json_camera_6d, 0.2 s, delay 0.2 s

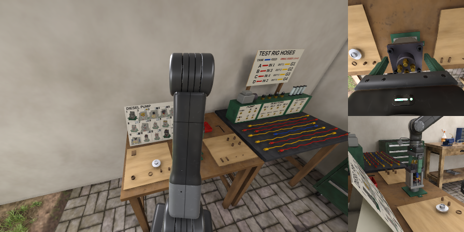R 121 158 772, 0 83 55, 97 -14 21, 100. Base. Camera 700, 0 -84 -55
{"arm": {"position": [0.121, 0.158, 0.772], "rotation": [-0.246, -0.534, 0.809, 0.969, -0.136, 0.206], "gripper": 0.100}, "base": [0.000, 0.000, 0.000]}

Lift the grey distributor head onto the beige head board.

{"arm": {"position": [0.121, 0.159, 0.772], "rotation": [-0.247, -0.531, 0.810, 0.969, -0.135, 0.206], "gripper": 0.074}, "base": [0.000, 0.000, 0.000]}
